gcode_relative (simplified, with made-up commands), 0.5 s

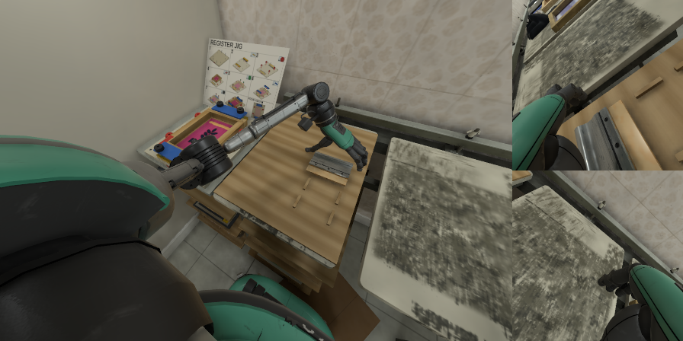R 427 -346 950, 5 -3 -100, 100 -3 5, 96, tips 15 -12 123, 21 106 124, 4 106 125, -13 107 122, -28 104 102. L 548 81 854, -1 0 -100, -2 100 0, 96, tips 15 36 106, 21 -129 107, 4 -130 108, -12 -131 104, -31 -125 83. Base. Head 33 44. Camera 109 65 1278, 51 38 -77, 54 -84 -6

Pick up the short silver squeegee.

T2 G91 G1 X-0.8 Y0.5 Z-28.4 A-0.1 B0.2 C0.2 S96.0
